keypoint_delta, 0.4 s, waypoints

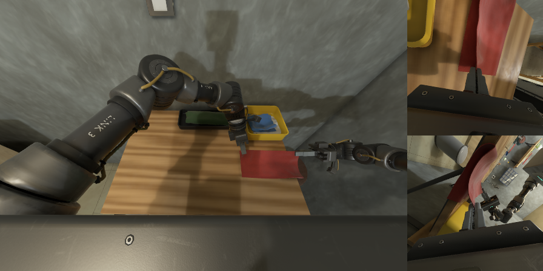R 425 562 295, -98 18 4, -15 -65 -74, 2. L 181 557 304, 31 86 -40, -5 -40 -91, 2. Base. Head 0 55. Camera 603, 0 82 57, 100 0 0

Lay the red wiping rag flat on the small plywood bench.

R501518508500496498500496512 L502515510500502504499498495 B500500500
